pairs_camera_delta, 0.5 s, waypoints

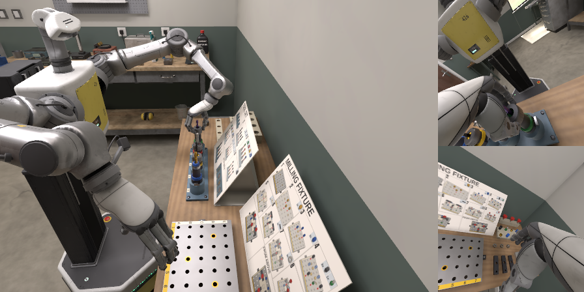R -145 192 511, -1 84 55, 86 28 -42, 104, tips 9 -10 133, 25 112 135, 7 113 135, -11 113 131. L -102 -84 1180, 0 84 54, 96 -15 23, 34, tips 14 -25 134, 26 -74 135, 6 -75 135, -11 -70 131. Base. Camera 735, 0 -84 -55

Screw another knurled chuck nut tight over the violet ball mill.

R: position x=+0 y=+0 z=+0 rotation rx=+0.1 ry=+0.0 rz=+0.0 | L: position x=+0 y=+0 z=-1 rotation rx=+0.4 ry=+51.5 rz=+33.5 grip=-15 thumb thumb_x=+2 thumb_y=-21 thumb_z=-5 index index_x=-2 index_y=+13 index_z=-3 middle middle_x=+0 middle_y=+7 middle_z=-2 ring ring_x=+0 ring_y=-1 ring_z=+0 | base forward=+0 left=+0 turn_left=+0.0
